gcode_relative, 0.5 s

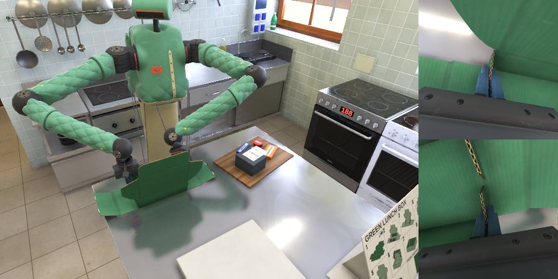R 721 -333 42, 0 0 -100, 13 -99 0, 2. L 796 -87 58, 57 6 -82, 12 -99 1, 2. Base. Camera 1715 -340 938, -76 31 -57, 37 93 1

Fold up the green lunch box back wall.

T1 G91 G1 X0.0 Y0.0 Z0.0 A0.0 B0.0 C0.0 S0.4
T2 G91 G1 X-8.7 Y-1.3 Z-6.8 A1.2 B-9.2 C-0.1 S0.2
